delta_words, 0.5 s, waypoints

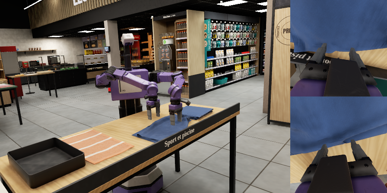R 33 476 1573, 0 100 0, -71 0 -71, 77. L 176 481 1439, 0 100 1, 64 0 77, 76. Base. Camera 1361, -1 20 98, 100 7 0

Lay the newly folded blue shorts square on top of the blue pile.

R right 9 down 57 away 2 ccw 1 L right 1 down 52 away 2 tipnear 1 cw 5 B500500500
